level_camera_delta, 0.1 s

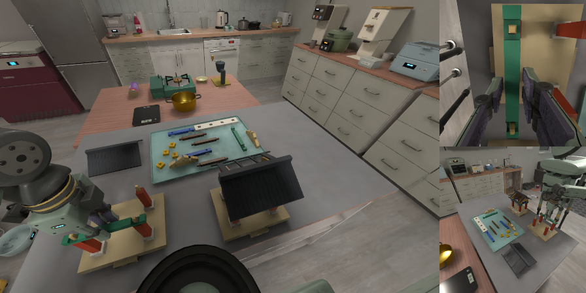R -268 387 130, 2 100 0, -29 0 96, 25. Base. Camera 1333, 0 70 71, 100 0 0

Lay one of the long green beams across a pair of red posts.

R500498500500500500504 B500500500
